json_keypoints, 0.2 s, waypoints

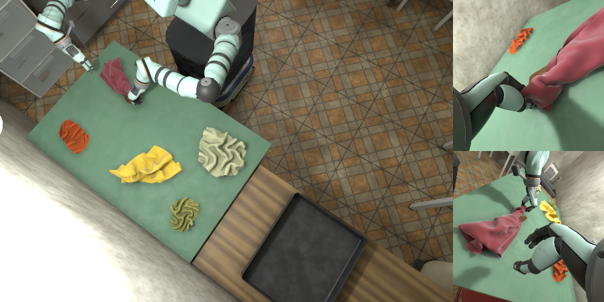R 595 -215 104, 0 0 -100, 23 97 0, 40, tips 13 13 105, 18 66 105, 3 66 105. L 581 22 12, 0 0 -100, -99 17 0, 0, tips 10 -37 104, 18 -37 104, 4 -37 105. Base. Camera 797 667 1245, -20 -15 -97, -57 82 -1
{"right": {"points": [594.5, -215.2, 223.7, 588.2, -244.5, 103.7, 601.9, -185.7, 103.8], "thumb": [12.7, 12.6, 104.5], "index": [17.7, 65.5, 105.4], "middle": [3.3, 65.6, 105.4]}, "left": {"points": [580.3, 22.0, 132.1, 570.9, 23.7, 12.1, 590.6, 20.3, 12.1], "thumb": [10.0, -36.8, 104.0], "index": [17.9, -36.9, 103.6], "middle": [3.5, -37.0, 105.1]}, "base": [0.0, 0.0, 0.000]}

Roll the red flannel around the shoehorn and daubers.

{"right": {"points": [595.0, -216.1, 223.4, 588.5, -245.6, 103.3, 602.3, -186.3, 103.5], "thumb": [12.6, 12.7, 104.7], "index": [18.2, 65.7, 105.1], "middle": [3.2, 66.4, 105.0]}, "left": {"points": [580.7, 34.0, 146.4, 571.2, 35.6, 26.3, 590.9, 32.3, 26.4], "thumb": [17.9, -69.6, 83.9], "index": [14.1, -17.4, 91.6], "middle": [4.7, -26.9, 98.5]}, "base": [0.9, 0.0, 0.000]}
